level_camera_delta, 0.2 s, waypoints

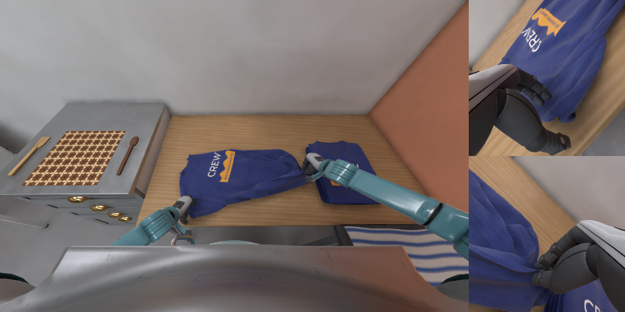R 320 613 355, 0 100 8, 0 -8 100, 0, tips 15 35 125, 22 50 126, 5 50 126. L -192 685 185, 0 100 -5, -17 -5 -98, 61, tips 15 -9 125, 21 -84 125, 4 -84 125. Base. Head 0 55. Camera 1516, 0 82 57, 100 0 0

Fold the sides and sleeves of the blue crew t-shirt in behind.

R500500500500500500499t505539480i496475486m501486491 L500499500500500500500t500500500i500500500m500499500
